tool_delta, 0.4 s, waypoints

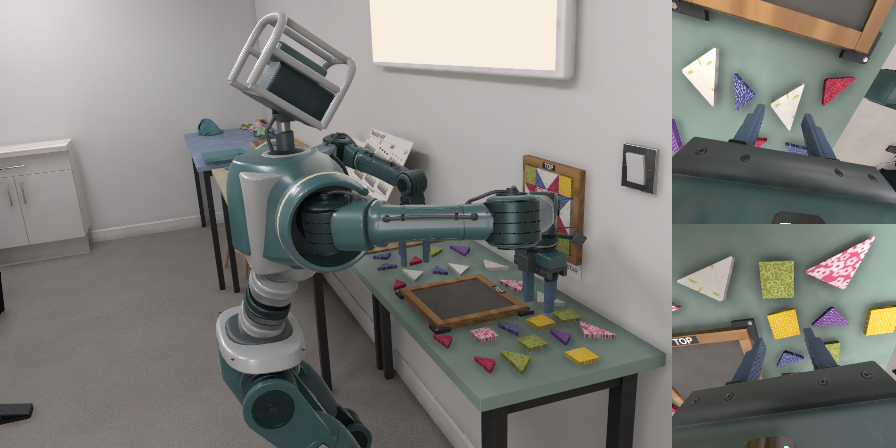R 387 573 1207, -1 100 0, 38 0 -93, 54. L 164 580 1529, 0 100 0, -96 0 -28, 52. Base. Camera 628, -2 29 96, 100 8 0

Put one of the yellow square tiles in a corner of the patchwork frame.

R506505510500501499500 L500500500500500500500 B500500500
